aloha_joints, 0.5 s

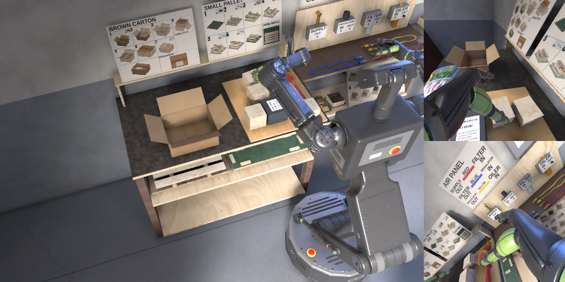R joints 4 53 27 129 -111 55 -88, 465 -301 321, 52 84 -15, 84 -54 -9, 96, tips 15 -12 123, 21 106 124, 4 106 125, -13 107 122, -28 104 102. L joints 121 21 -124 93 -107 98 -8, 587 221 241, 60 13 -79, 13 -99 -6, 96, tips 15 12 123, 21 -106 124, 4 -106 125, -13 -107 122, -28 -104 102. Torso joints 330. Base. Camera -742 839 1481, 62 -15 -77, -30 -95 -6
[2.108, 0.366, -2.166, 1.616, -1.864, 1.711, -0.133, 1.00, 0.015, 0.012, 0.123, 0.021, -0.106, 0.124, 0.004, -0.106, 0.125, -0.013, -0.107, 0.122, -0.028, -0.104, 0.102, 0.071, 0.916, 0.463, 2.252, -1.943, 0.961, -1.541, 1.00, 0.015, -0.012, 0.123, 0.021, 0.106, 0.124, 0.004, 0.106, 0.125, -0.013, 0.107, 0.122, -0.028, 0.104, 0.102, 0.330, 0.000, 0.000, 0.000]

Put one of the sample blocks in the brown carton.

[1.965, 0.339, -2.216, 1.591, -1.950, 1.645, -0.030, 1.00, 0.015, 0.012, 0.123, 0.021, -0.106, 0.124, 0.004, -0.106, 0.125, -0.013, -0.107, 0.122, -0.028, -0.104, 0.102, 0.070, 0.916, 0.464, 2.252, -1.943, 0.961, -1.541, 1.00, 0.015, -0.012, 0.123, 0.021, 0.106, 0.124, 0.004, 0.106, 0.125, -0.013, 0.107, 0.122, -0.028, 0.104, 0.102, 0.330, 0.000, 0.000, 0.000]
